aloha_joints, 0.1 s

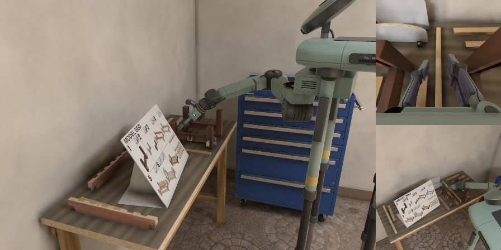R joints 61 99 -97 119 -124 51 60, 820 26 73, 68 17 -71, 24 -97 0, 39. Torso joints 620. Base. Camera -53 1269 660, 52 -77 -36, -83 -55 -2
[1.063, 1.726, -1.691, 2.073, -2.158, 0.885, 1.049, 0.33, 0.620, 0.000, 0.000, 0.000]

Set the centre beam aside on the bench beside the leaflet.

[1.035, 1.687, -1.730, 2.040, -2.207, 0.880, 1.051, 0.33, 0.620, 0.000, 0.000, 0.000]
